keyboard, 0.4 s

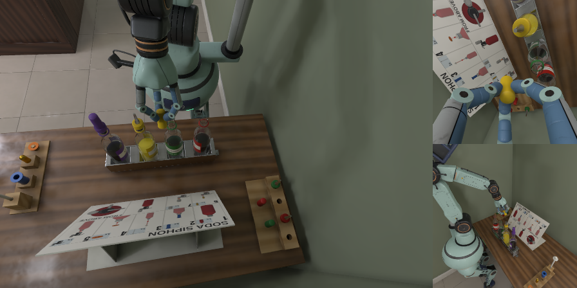R -88 463 304, 1 94 -33, 72 22 66, 14, tips 0 -12 146, 16 9 146, -13 8 146. Base. Camera 811, 9 89 44, 99 -10 0

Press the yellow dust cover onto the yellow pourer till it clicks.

> a53 r13 w18 i13 e8 l1 x14
